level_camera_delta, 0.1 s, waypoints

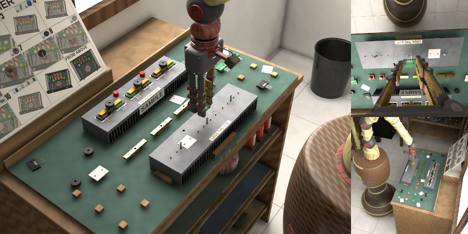R 57 761 902, 1 100 1, -61 1 -79, 35. Base. Camera 890, -1 67 74, 100 2 0

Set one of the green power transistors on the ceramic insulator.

R475505455498501501465
